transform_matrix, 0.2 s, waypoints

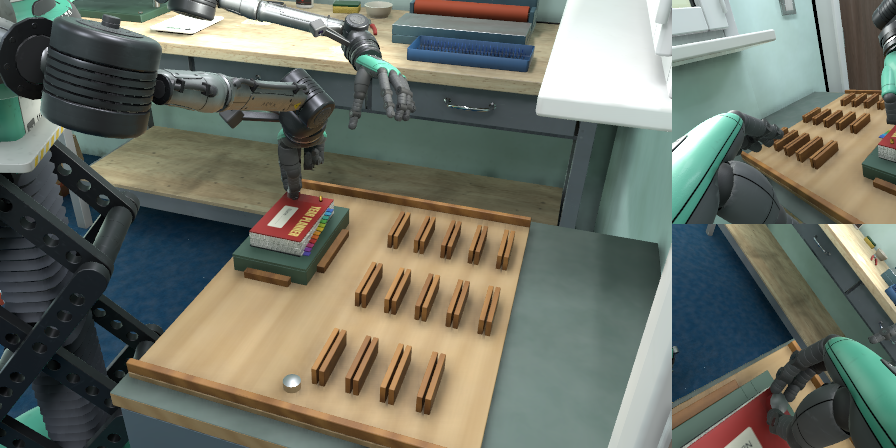R 427 -33 84, 0 3 -100, -8 100 3, 13, tips 15 34 123, 23 62 124, 6 62 125, -10 40 59, -21 40 53. L 573 128 137, -14 -61 -78, -55 71 -45, 96, tips 15 12 123, 21 -106 124, 4 -106 125, -13 -107 122, -28 -104 102. Base. Camera 446 -974 580, 5 86 -52, 100 -6 0
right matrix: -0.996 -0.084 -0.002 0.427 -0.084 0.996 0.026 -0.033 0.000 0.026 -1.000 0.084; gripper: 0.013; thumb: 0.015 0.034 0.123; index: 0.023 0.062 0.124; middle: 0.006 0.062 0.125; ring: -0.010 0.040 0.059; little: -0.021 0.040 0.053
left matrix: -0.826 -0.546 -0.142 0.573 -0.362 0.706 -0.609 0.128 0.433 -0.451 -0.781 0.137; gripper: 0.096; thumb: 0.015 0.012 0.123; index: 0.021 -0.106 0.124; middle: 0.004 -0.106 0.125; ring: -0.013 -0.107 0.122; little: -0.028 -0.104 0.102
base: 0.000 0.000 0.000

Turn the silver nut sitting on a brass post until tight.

right matrix: -0.981 0.191 0.011 0.427 0.191 0.981 0.031 -0.033 -0.004 0.033 -0.999 0.084; gripper: 0.000; thumb: 0.017 0.047 0.119; index: 0.022 0.054 0.122; middle: 0.006 0.054 0.122; ring: -0.010 0.040 0.058; little: -0.021 0.041 0.052
left matrix: -0.826 -0.546 -0.142 0.573 -0.363 0.706 -0.608 0.129 0.432 -0.451 -0.781 0.137
